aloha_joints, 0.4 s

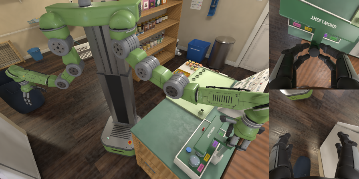R joints 75 -6 45 79 106 164 37, 189 -583 145, 0 0 -100, 100 -10 0, 126, tips 18 -74 147, 18 74 147, -18 74 147, -18 -74 147. L joints 63 58 8 47 122 145 45, 362 739 262, 0 1 -100, -97 26 0, 25, tips 19 21 147, 18 -20 146, -18 -20 146, -18 20 147. Torso joints 734. Base. Camera 701 412 853, -69 -21 -69, -22 97 -8
[1.092, 1.005, 0.136, 0.817, 2.131, 2.533, 0.778, 0.20, 0.019, 0.021, 0.147, 0.018, -0.020, 0.146, -0.018, -0.020, 0.146, -0.018, 0.020, 0.147, 1.301, -0.109, 0.784, 1.385, 1.846, 2.866, 0.642, 1.00, 0.018, -0.074, 0.147, 0.018, 0.074, 0.147, -0.018, 0.074, 0.147, -0.018, -0.074, 0.147, 0.734, 0.000, 0.000, 0.000]

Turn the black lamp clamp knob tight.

[1.091, 1.062, 0.025, 0.874, 2.109, 2.560, 1.609, 0.20, 0.019, 0.021, 0.146, 0.018, -0.021, 0.147, -0.018, -0.021, 0.147, -0.018, 0.021, 0.147, 1.301, -0.109, 0.784, 1.385, 1.846, 2.866, 0.642, 1.00, 0.018, -0.074, 0.147, 0.018, 0.074, 0.147, -0.018, 0.074, 0.147, -0.018, -0.074, 0.147, 0.734, 0.000, 0.000, 0.000]
